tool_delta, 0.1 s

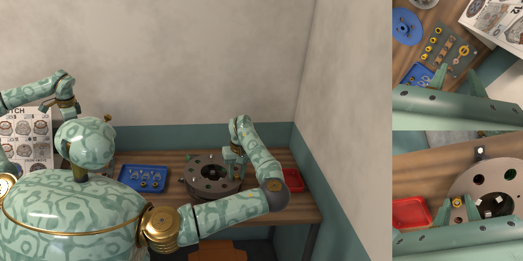R 162 880 1044, 0 100 0, -99 0 -14, 30. L -459 791 1183, 0 100 1, -45 0 89, 44. Base. Camera 991, 1 55 84, 100 -2 0

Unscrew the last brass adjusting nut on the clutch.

R500500501500500499470 L500500500500500500500 B500500500
